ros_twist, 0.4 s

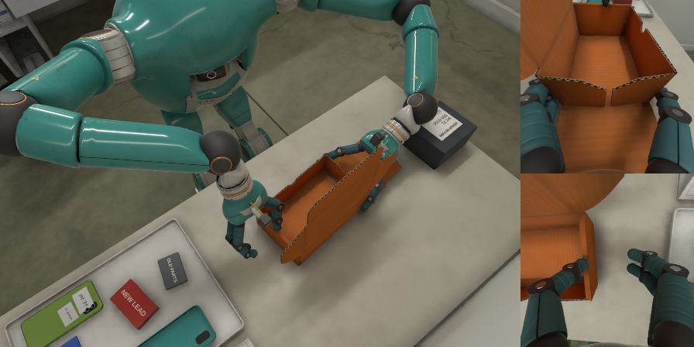R 575 -146 82, 36 8 -93, 14 -99 -3, 55, tips 0 -36 145, 12 36 146, -12 36 147. L 552 91 30, 5 -88 -48, -100 -5 0, 126, tips 0 76 145, 12 -76 144, -12 -73 146. Base. Camera 820 -269 794, -45 24 -86, 55 84 -5

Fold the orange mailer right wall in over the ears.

right_twist: {linear: {x: -0.003, y: 0.019, z: 0.075}, angular: {x: -0.02, y: 0.00, z: -0.01}}
right_gripper: {position: 0.061}
right_thumb: {thumb_x: 0.000, thumb_y: 0.000, thumb_z: 0.000}
right_index: {index_x: 0.000, index_y: 0.000, index_z: 0.000}
right_middle: {middle_x: 0.000, middle_y: 0.000, middle_z: 0.000}
left_twist: {linear: {x: 0.002, y: -0.012, z: -0.001}, angular: {x: 0.00, y: 0.00, z: 0.00}}
left_gripper: {position: 0.119}
left_thumb: {thumb_x: 0.000, thumb_y: 0.000, thumb_z: 0.000}
left_index: {index_x: 0.000, index_y: 0.000, index_z: 0.000}
left_middle: {middle_x: 0.000, middle_y: 0.000, middle_z: 0.000}
cmd_vel: {linear: {x: 0.000, y: 0.000}, angular: {z: 0.000}}
